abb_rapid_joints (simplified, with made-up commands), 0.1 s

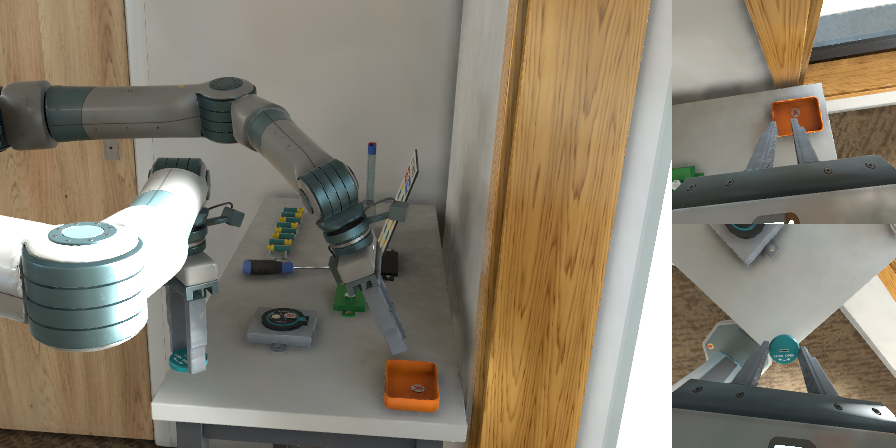R joints 91 30 -92 123 -90 88 -121, 481 -92 69, 0 0 -100, 54 -84 0, 55. L joints 94 6 -102 70 75 -68 65, 791 -44 74, 43 -4 -90, -9 -100 0, 27. Torso joints 681. Base. Camera 671 -1035 623, 2 94 -35, 100 -1 3
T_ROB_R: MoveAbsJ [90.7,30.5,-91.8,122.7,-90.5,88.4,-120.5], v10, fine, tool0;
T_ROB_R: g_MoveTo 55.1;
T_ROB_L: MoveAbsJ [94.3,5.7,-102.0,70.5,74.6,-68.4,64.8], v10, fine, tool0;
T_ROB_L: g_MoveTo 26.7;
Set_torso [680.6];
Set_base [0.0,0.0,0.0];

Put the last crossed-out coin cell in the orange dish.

T_ROB_R: MoveAbsJ [90.7,30.5,-91.9,122.7,-90.6,88.3,-120.5], v10, fine, tool0;
T_ROB_R: g_MoveTo 45.0;
T_ROB_L: MoveAbsJ [96.6,14.7,-103.5,88.1,72.2,-69.9,73.6], v800, fine, tool0;
